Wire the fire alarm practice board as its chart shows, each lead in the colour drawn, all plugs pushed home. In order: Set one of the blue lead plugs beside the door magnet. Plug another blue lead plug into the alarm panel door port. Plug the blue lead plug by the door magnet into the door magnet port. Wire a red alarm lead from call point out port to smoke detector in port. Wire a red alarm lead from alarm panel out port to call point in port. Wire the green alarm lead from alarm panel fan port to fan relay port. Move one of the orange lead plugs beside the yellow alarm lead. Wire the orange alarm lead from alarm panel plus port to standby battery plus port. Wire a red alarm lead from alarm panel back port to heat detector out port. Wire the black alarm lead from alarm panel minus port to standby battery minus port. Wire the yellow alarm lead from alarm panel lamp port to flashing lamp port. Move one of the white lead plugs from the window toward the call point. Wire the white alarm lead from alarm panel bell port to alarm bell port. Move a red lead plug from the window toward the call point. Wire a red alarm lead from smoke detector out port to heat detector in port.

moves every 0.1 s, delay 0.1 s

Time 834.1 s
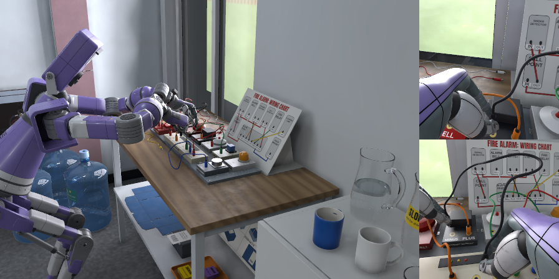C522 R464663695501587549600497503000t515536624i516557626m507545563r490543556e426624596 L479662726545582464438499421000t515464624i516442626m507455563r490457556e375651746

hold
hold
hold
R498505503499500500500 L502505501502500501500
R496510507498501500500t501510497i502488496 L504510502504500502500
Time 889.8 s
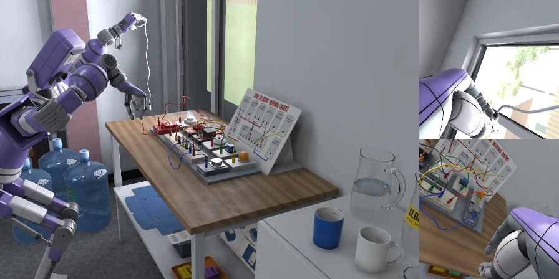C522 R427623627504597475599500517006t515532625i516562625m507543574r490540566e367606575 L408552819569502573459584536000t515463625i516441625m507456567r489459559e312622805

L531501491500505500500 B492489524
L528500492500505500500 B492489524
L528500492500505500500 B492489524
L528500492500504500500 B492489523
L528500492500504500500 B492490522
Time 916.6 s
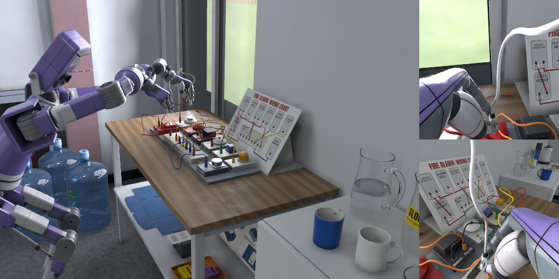C522 R451643715535587536572499431000t514537624i516558626m506545564r490543556e401607642 L472643749530586460420501441000t515463624i516442626m507455564r490457557e371637761

R499543500t501509498 L499543500
R500531500 L499531500
R500518500 L500519500
R499509500 L500509500
L500503500
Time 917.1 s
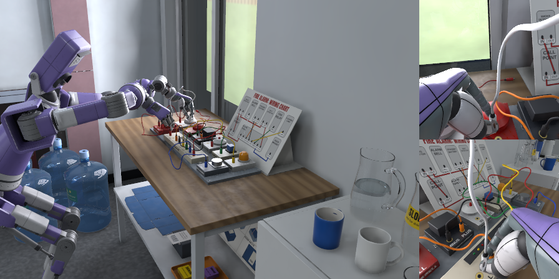C522 R451662715535587536572499431000t515537625i516558625m506545564r490543556e404616641 L472662750530586460420501441000t515463624i516442626m507455564r490457556e367648763

hold
hold
hold
hold
L499499500
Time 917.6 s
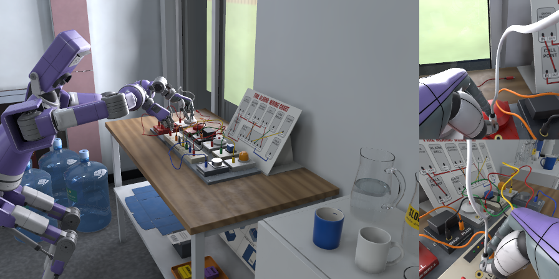C522 R450663715535587536572499431000t515537625i516558625m506545564r490543556e404617642 L472663750530586460419501441000t515463624i516442626m507455564r490457556e367649763

R500499501
hold
hold
R500500499501500500500
hold
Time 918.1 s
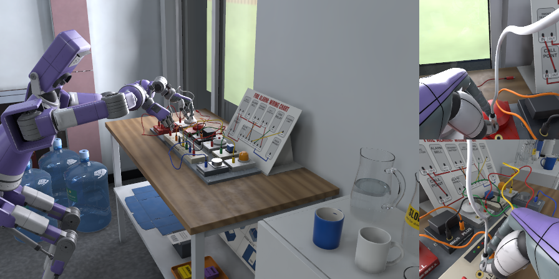C522 R450663715535587536572499431000t515537625i516558625m506545564r490543556e404617642 L471663750530586460420501441000t515463624i516442626m507455564r490457556e366649764

R501503501 L500503499i502510497m500500499e498499502
R503508503500499502500 L499508496501500499500
R504512504 L499512495
R504515504 L500516494
R503514503501500501500 L501514495
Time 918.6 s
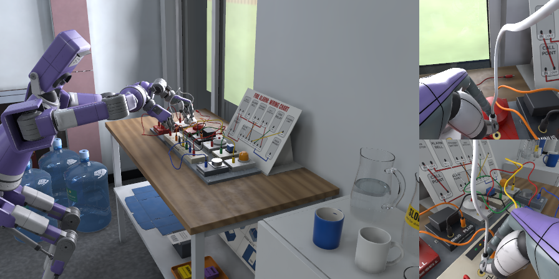C522 R451665716533587537573501431000t515537625i516558625m506545564r490543556e404619642 L471665748531587461419502441000t515463624i516442626m507455563r490457556e365650764

R502511501 L500511497
R501506500 L500506499
Rt501510496m500500499 L500502501
hold
hold
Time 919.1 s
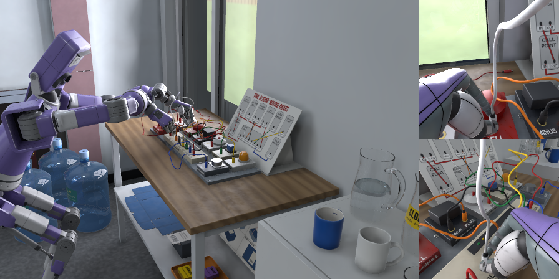C522 R452671717532587537573502431000t515537625i516558625m506545563r490543556e404622643 L471671747531587461420502441000t515464624i516442626m507455563r490457556e365652764

hold
hold
hold
hold
hold
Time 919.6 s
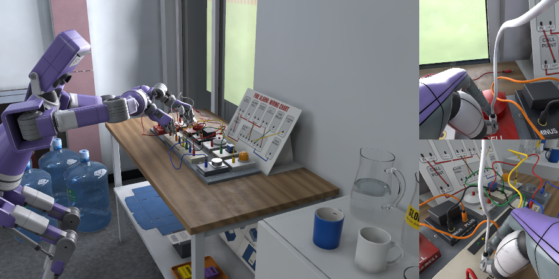C522 R452671717532587537573502431000t515537624i516559626m506545563r490543556e404622643 L471671747531587461420502441000t515464624i516442626m507455563r490457556e365652764

hold
hold
hold
hold
hold
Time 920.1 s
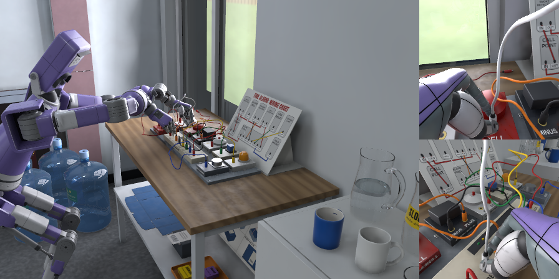C522 R452671717532587537573502431000t515537624i516559626m506545563r490543556e404622643 L471671747531587461420502441000t515464624i516442626m507455563r490457556e365652764

hold
hold
hold
hold
R500500500499500499500e499496502
Rt501509498
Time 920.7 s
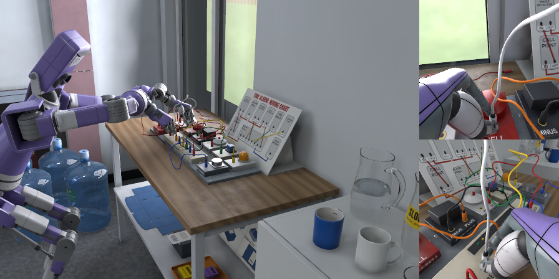C522 R452671717532587537573502431000t515537624i516559626m506545563r490543556e404622643 L471671747531587461420502441000t515464624i516442626m507455563r490457556e365652764

R500500501499500499500 L500500500
R499500501499500499500
R499500500499500499500
R500500500499500499500
R500500500499500499500
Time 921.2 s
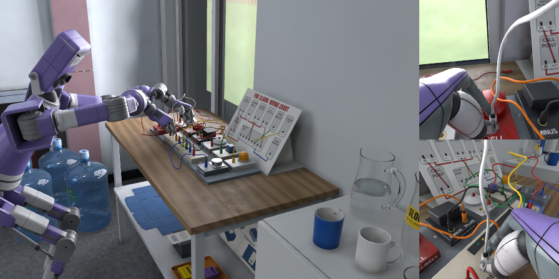C522 R452671717534587536573500431000t515537624i516559626m506545563r490543556e404621644 L471671747531587461420502441000t515464624i516442626m507455563r490457556e365653764

R500501500499500499500 L500501500500499501500
R500501500499500499500
R500502500499500499500 L501501500
R500502501 L500502500
R500504501 L500504500
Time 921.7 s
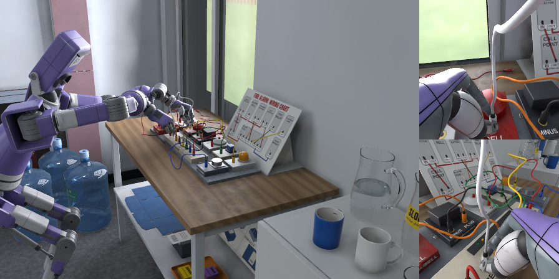C522 R452671717536587534573497431000t515537625i516559626m506545563r490543556e403621645 L471671747531587461420501440000t515464624i516442626m507455563r490457556e365652763

R500504500 L500505500
R500504499 L500505500
R500505499t501510497i502490497 L500505500t501490497i501511496
R500505500t501512496i502488496 L500506500t501488496i501513495
Rt500514495i502486495 Lt502486495i502515494
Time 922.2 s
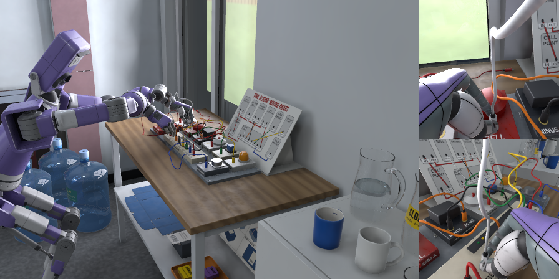C522 R452673717536587534573497431000t515537625i516559625m506545563r490543556e403622645 L471672747531587461420502440000t515464624i516442626m507455563r490457556e365653763

Rt501516494i503484494 Lt502484495i503516494
Rt501517493i503482493 Lt502482494i503518493
Rt501519492i503480492 Lt502480493i503519492
hold
Li504520492
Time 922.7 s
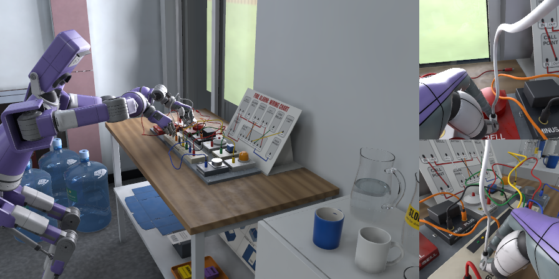C522 R452673717536587534573497431000t516538624i516559625m506545563r490543556e403622645 L471672747531587461420502440000t515463624i516443625m507455563r490457556e365653763

Rt501518493
hold
hold
hold
hold
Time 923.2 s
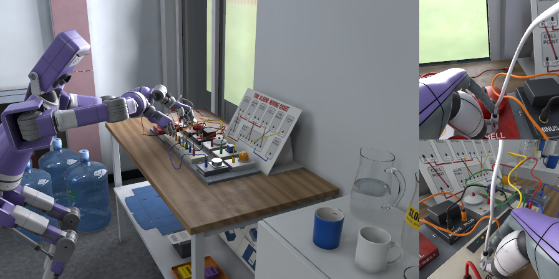C522 R452673717536587534573497431000t516538624i516559625m506545563r490543556e403622645 L471673747531587461420501440000t514462624i524444626m507455563r490457556e365654763

hold
hold
hold
hold
hold
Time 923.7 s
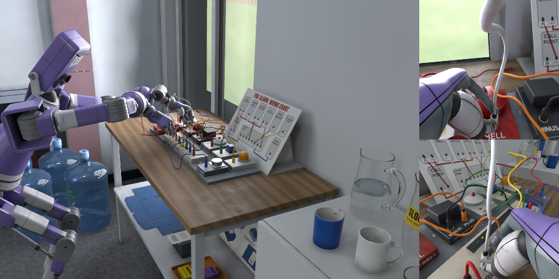C522 R452673717536587534573497431000t516538624i516559625m506545563r490543556e403622645 L471673747531587461420501440000t513462624i525444626m507455563r490457556e365653763

hold
hold
R501506500500500500500 L502505501499500499500
R500508500501500499500t501521491i505477490 L502507501497500499500t505478491i496521490
R500510500t501522491i505476490 L501509501i496522490
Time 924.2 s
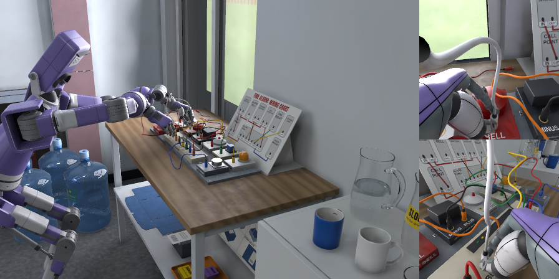C522 R452673717537587534573496431000t516538624i516558625m506545563r490543556e403622645 L471673747531586460420501440000t513462624i524444626m507455563r490457556e365654763

R501512501 L501512501i499523489
R501513501 L501513501t506477491i504525489
R501514501 L501514501
hold
R501509501
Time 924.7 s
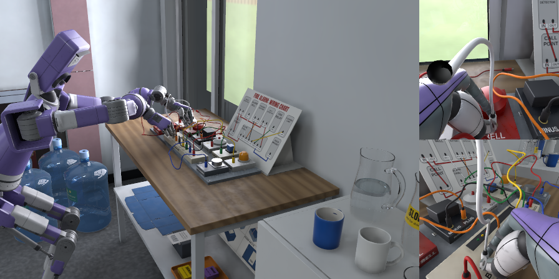C522 R452675717538586535573496431000t516538624i516558625m506545563r490543556e404624645 L471673747533585458420501440000t512462624i518443626m507455563r490457556e364655764

R501505501 L501506500
R501501501 L501501500
R501501501
hold
hold
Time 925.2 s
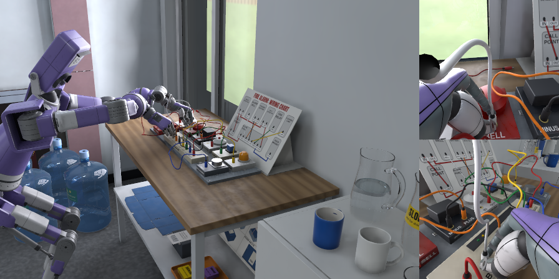C522 R452675717537586535573496431000t515538624i516558625m506545562r490543556e404624645 L471674747531585459420500440000t512462624i518443626m507455563r490457556e364655763

hold
R500500500t500511496i502488496 L500500500t506479492i502523490m500500501
R499498500t501500500i500499500 L499499501t504490496i500513494m499501505r500502504
R498493498t500499500i500501500 L497494503t504502500i499500499m499501509r500502507
R495487496t500499500i500501500e500488496 L494487505t503506501i499495500m500501505r500500507
R492478494t500498500i500502500 L490477508t503506501i499495500m500500502r500501506
R490471492t500496500i500503500m500500501r500500501 L486472510m500500502
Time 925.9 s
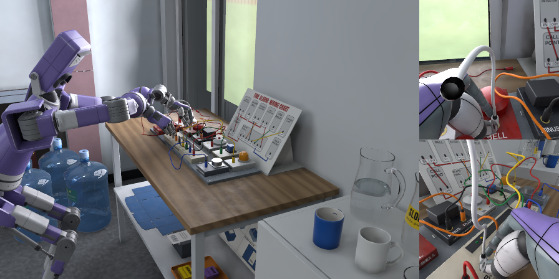C522 R451672716537586535573497431001t515536624i516560626m506545563r490543556e404621643 L470672748531586459420500440001t514465624i516441625m506456570r490459563e364654764

R492464492t500496500m500499505r500499505 L481467510i500499500
R495456495m500499504e497475493 L478460509m500500502e488484517
R496450496m500499507r500499505e494471495 L479453507m500500502
R496447496t500499500m500500505r500499505 L484449505m500500502
R496446496m500501504 L489445504
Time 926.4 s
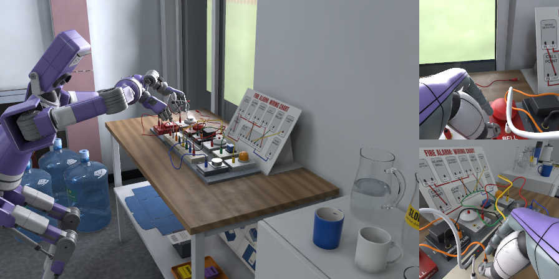C522 R447651713537586535573496431006t515532624i516563626m506543568r490541561e403609639 L461652753532585459420501440007t516469625i516438626m506456573r490460566e359646772

R496448497m500500502 L492446503
R497456497m500500502r500500501e491479500 L495453502
R498469498m500500502e492483500 L496466501
R499482499m500500502 L498482500t500499500
L500494500
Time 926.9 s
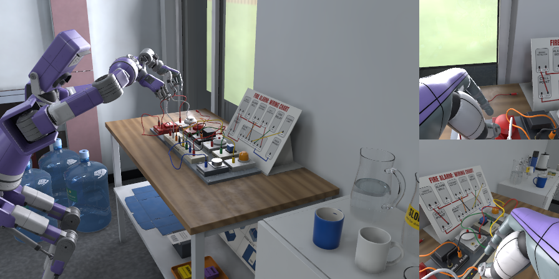C522 R445627711537586535573497431006t515532624i516563626m506544573r490541566e398598638 L456627754531585459420500440007t516469625i516438626m506456574r490460566e363633770

hold
hold
hold
hold
hold
B501502497
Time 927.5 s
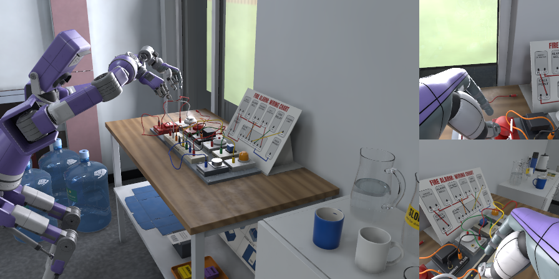C522 R445625711537586535573497431006t515532624i516563626m506543574r490541566e398597638 L456625754531585459420500440006t516468625i516438626m506456574r490460566e363631770

B507507487
B515514472
L502502502500500500500 B522521458
B528527447
B531530442
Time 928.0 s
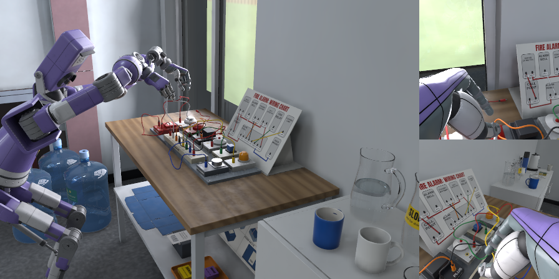C522 R455625704540586531566497425006t515532624i516563626m506543574r490541566e400597637 L470625747528585456415501448006t516468625i516438626m506456574r490460566e375632771

B532531439
B532531439
B529528445
B524522456
B518517467
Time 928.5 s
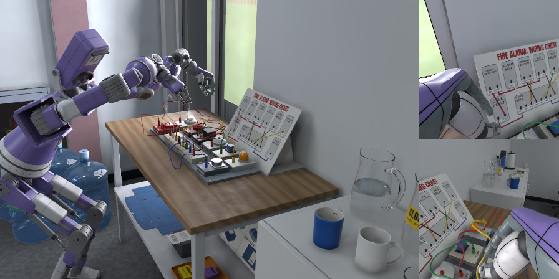C522 R474625689546586522548497413006t515532624i516563626m506543574r490541566e406597634 L498626727517586451406500467006t516468625i516438626m506456574r490460566e410632770

B510509481
hold
hold
hold
hold
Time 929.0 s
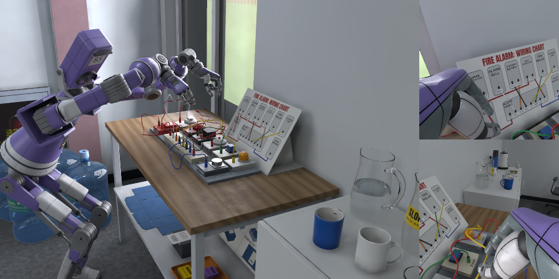C522 R478625683547586520544497410006t515532624i516563626m506543574r490541566e408597632 L503625721515586450404501472006t516468625i516438626m506456574r490460566e421632768

hold
hold
hold
R498499496499499501500 L499500507502500501500
R496499491498497502500 L498500516505499501500
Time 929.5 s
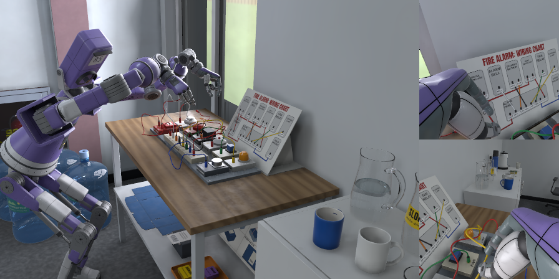C522 R477625684547586520544496410006t515532624i516563626m506543574r490541566e408597632 L503625721515586451404501472006t516468625i516438626m506456574r490460566e421632768

R493497484497495503500 L496500527509498502500
R490496478495493504500 L495501537513498504500
R488495474494491505500 L494501546516498505500
R487494471493491505500 L493500552518497505500
R487494469493491505500e487493470 L493501554518497505500
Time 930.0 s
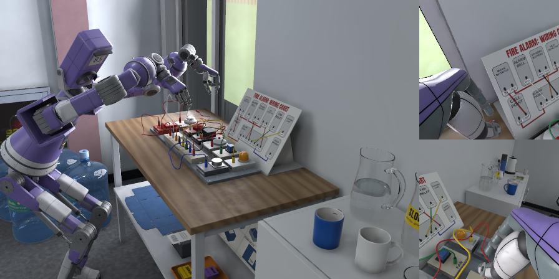C522 R472623673538591518555493417006t515532624i516563626m506543574r490541566e406596622 L500626741511595471405501468006t516468625i516438626m506456574r490460566e419628773

R486494469493490506500 L493501554518497505500
R486494469493490507500 L493501554519497505500
R486494469493490506500 L493502554519497505500
R487495469493490506500 L493502555519497505500e490491513
R487496469493490506500 L491503555519497506500
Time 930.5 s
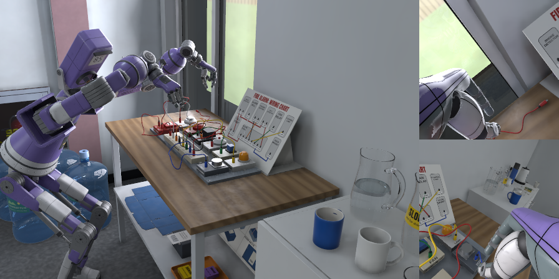C522 R465620656527596511570489430006t515532624i516563626m506543574r490541566e398594606 L496627771503600504407504464006t516468625i516438626m506456574r490460566e414623779

R487496471493491506500 L488505553519497506500
R487498473493491505500 L486507551518497507500
R488499474493491505500e484501480 L483509551518497508500
R489501475494492505500e484500482 L480510549517497509500
R489501475495493505500 L479511548517497510500
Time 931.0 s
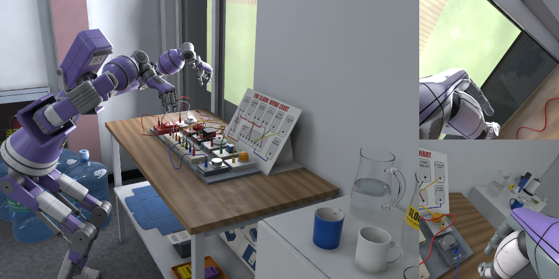C522 R457619641516599502582488444006t515532624i516563626m506543574r490541566e390595593 L488630800489592537408505461006t516468625i516438626m506456574r490460566e408622786

R488501475494492505500 L478511550518496510500
R489502476494492505500 L479512550518497509500
R489502476494492505500 L478512550518497509500
R489501476494492505500 L479512549517497509500
R488501475494492505500 L479514548516497509500e483506514
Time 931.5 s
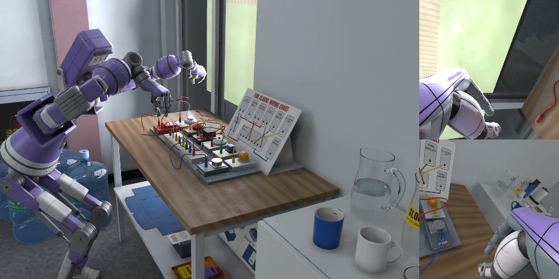C522 R451620627507600493590490458006t515532624i516563626m506543574r490541566e382597584 L476635828471573562410502456006t516468625i516438626m506456574r490460566e400626795

R488502476495492505500 L484520542511497507500e485505511
R489503477495493505500e489511487 L490526532506498504500
R490503477494493504500e490514487 L496535523499499500500
R490504478494493504500e488511488 L502542514493500496500
R490504478495493504500e486507489 L506545510490500495500
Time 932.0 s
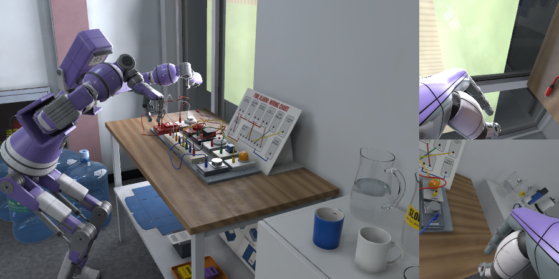C522 R445621614501599484596494472006t515532624i516563626m506543574r490541566e375603576 L470649846464563569412500453006t516468625i516438626m506456574r490460566e393630800

R491503480496493504500 L509545506490500495500
R492503482496494504500 L512542506492500496500
R494502486496496503500 L513537506495501497500
R495500490497497502500 L513530506
R496500492498497502500 L512524506
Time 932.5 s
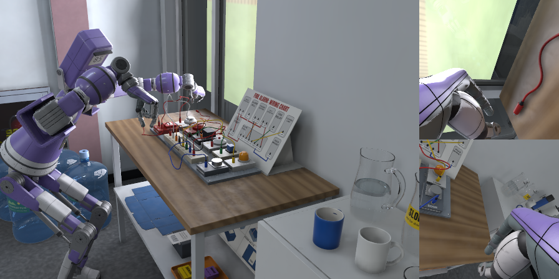C522 R440623605497597476599499483006t515532624i516563626m506543574r490541566e369606571 L475672849468574559412499453006t516468625i516438626m506456574r490460566e395636798

R497500494 L509517505500500499500
R498500496 L506511503
L503505501
L501502500
hold
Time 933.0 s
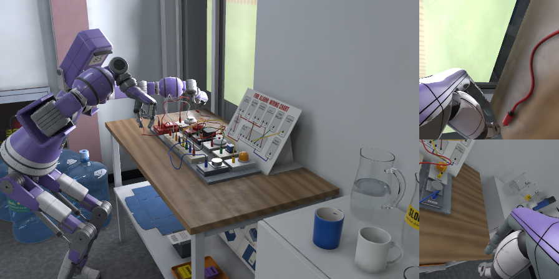C522 R439623602496597475599500485006t515532624i516563626m506543574r490541566e367607570 L479678851468574559412500453006t516468625i516438626m506456574r490460566e400638794

hold
L500503500
L500507500500501500500
L501512500
L501515501500501500500
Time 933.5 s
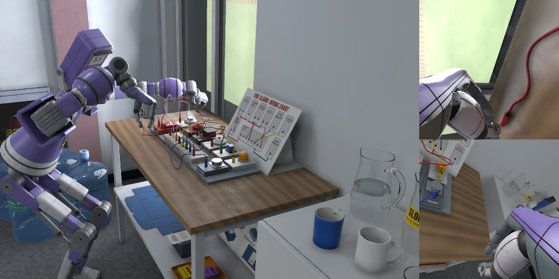C522 R439623602496597475599500485006t515532624i516563626m506543574r490541566e367607570 L479680851469574560411500454006t516468625i516438626m506456574r490460566e400639794

L501514501
L500510501500501500500
L499507500
L500504500
L500502500t500501500
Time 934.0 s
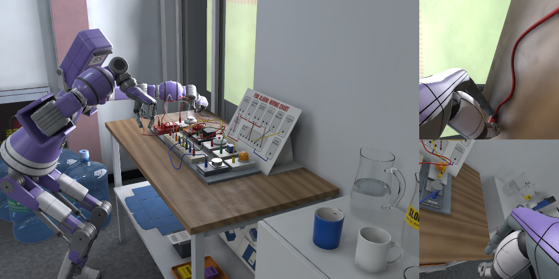C522 R439623602496597475599500485006t515532624i516563626m506543574r490541566e367607570 L479686851470574560411500455006t515468625i516438626m506456574r490460566e400641794

L500502500
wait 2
Lt500495500i500505500
Li501505500
Lt501494500i501506500
Lt500495500i501508499
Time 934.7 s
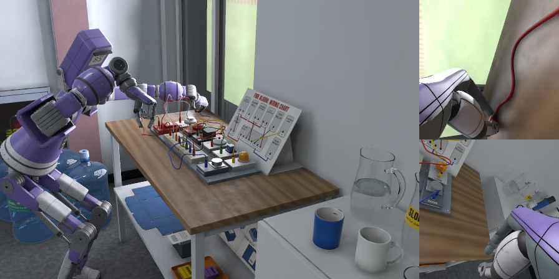C522 R439623602496597475599500485006t515532624i516563626m506543574r490541566e367607570 L480686851470574560411501455001t515464625i515439626m506456574r490460566e400642794

Lt500499500i501505499
Lt501495498i502508497r500500499
Lt501490496i502512495m500500497r500500497
Lt501488496i502514495
Lm500500497r500500497
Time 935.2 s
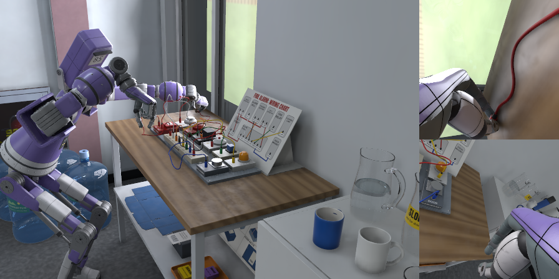C522 R439623602496597475599500485006t515532624i516563626m506543574r490541566e367607570 L480686851470574560411501455000t515463624i516442626m506456572r490460564e400642794

Lm500500497r500500497
Lm500500497r500500497
Lm500500497r500500497
hold
L499498500t502489496m500500497r500499497
L500492500
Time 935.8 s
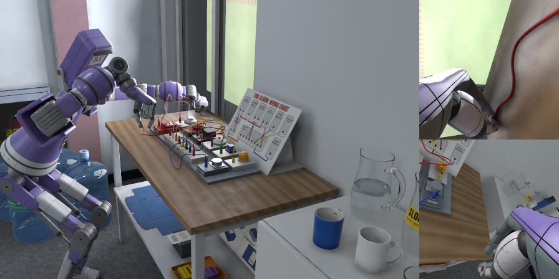C522 R439623602496597475599500485006t515532624i516563626m506543574r490541566e367607570 L480686851470574560411501455000t515463624i516442626m507456567r490460559e400642794

L499480500500500499500t502490497i502511497m500500497r500499498
L497469500501501498500t501493498i501507498r500499499
L493460499502501497500t500495498i501506498m500500499r500499500e483484514
R500500500 L488456499502502495500m500500501r500500502
L483453499502503493500t501493498m500500502
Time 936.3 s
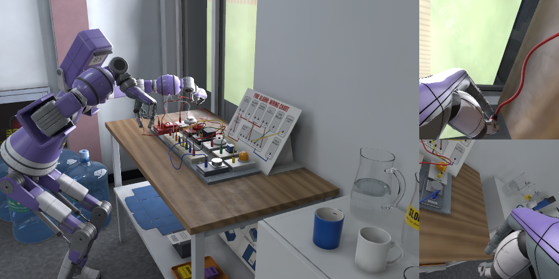C522 R439623602496597475599500485006t515532624i516563626m506543574r490541566e367607570 L478671851474574562410505456000t515464624i516442626m507456564r490458557e396637798

L481452499503503492500t501491498i501507498m500500501
L481450498504503492500t501490497i501508497r500499499
L482451498503503492500t501490497i502510497m500499498
L481451499503504492500t501489496i502511496r500499498
L481450499503504492500t501488496i502512496
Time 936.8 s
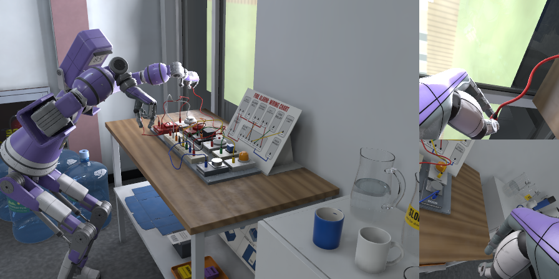C522 R439623602496597475599500485006t515532624i516563626m506543574r490541566e367607570 L469646850489573567409520463000t515463624i516442626m507455565r490457557e380631807

L481451498503503492500m500500499
L482452498503503492500
L482452499503503492500t501490497m500500499
L481450499504503492500t501491497i501510497
L482452498504503492500t501492497i501509497
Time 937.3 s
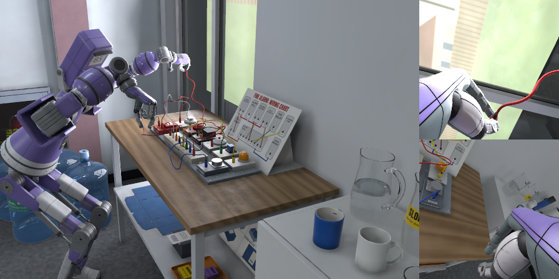C522 R439623602496597475599500485006t515532624i516563626m506543574r490541566e367607570 L459619850505569572412536471000t515463624i516442626m507455563r490457556e369627810

L481453499503503492500t501494498i501506498m500500501r500500501
L479455496504504491500m500501502r500501502
L477461491505505491500m500501503
L474464487507506490500r500501502e476503505
L472468483508507489500e472506504
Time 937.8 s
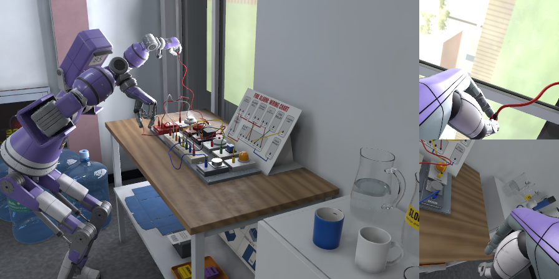C522 R439623602496597475599500485006t515532624i516563626m506543574r490541566e367607570 L450597848519563576416550479000t515464624i516442626m507456565r490458558e363626811

L471471482508508489500t501493498i501507498
L470472481508508490500t501492498i501508498r500500499
L470472481509508489500t501490497i501509497m500500499r500499498
L471472481509508489500t501489497i502510497m500499498
L471472482508508490500t501488496i502511496r500499498
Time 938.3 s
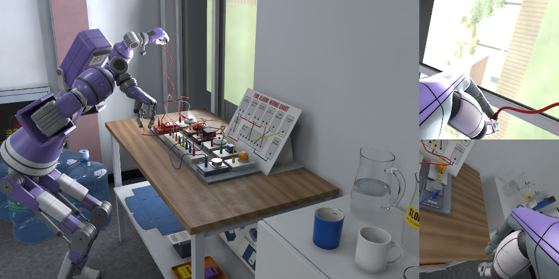C522 R439623602496597475599500485006t515532624i516563626m506543574r490541566e367607570 L433579837543541580428570502000t515463624i516442626m507456565r490458558e347629812

L471472482508508490500i502512496m500500498
L470471482508508489500t501489497i501510497
L471471482508508489500t502488496i502511496m500500499e486510498
L471471482509508489500t502489497i502510497e490510498
L471472482509508489500t502493498i501506498e491509498
